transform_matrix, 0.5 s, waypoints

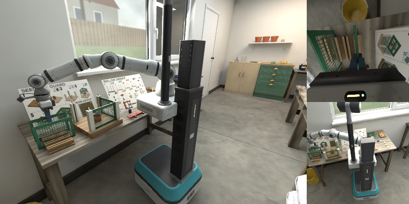R 287 716 834, 0 1 -100, 100 6 0, 4. Base. Camera -638 767 1209, 69 -64 -35, -68 -73 0
matrix: -0.063 0.998 -0.002 0.287 0.998 0.063 0.006 0.716 0.006 -0.002 -1.000 0.834; gripper: 0.004
base: 0.000 0.000 0.000

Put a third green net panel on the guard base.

matrix: -0.076 0.997 -0.002 0.283 0.997 0.076 0.007 0.697 0.007 -0.002 -1.000 0.886; gripper: 0.000
